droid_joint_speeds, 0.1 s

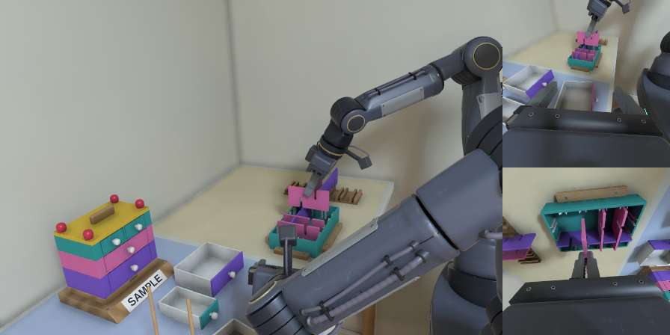R joints -12 11 8 106 -39 51 43, 478 -168 119, 43 -4 -90, 9 100 0, 4. L joints 17 15 -8 109 53 76 47, 419 176 118, 18 -92 -35, -98 -17 -8, 110. Torso joints 351. Base. Camera 256 736 530, 36 -87 -34, -93 -37 -6

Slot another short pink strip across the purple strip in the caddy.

[0.00, 0.07, -0.05, 0.12, -0.11, -0.15, 0.16, 1.00, 0.00, 0.00, 0.00, 0.00, 0.00, 0.00, 0.00, 0.00, 0.000, 0.000, 0.000, 0.00]
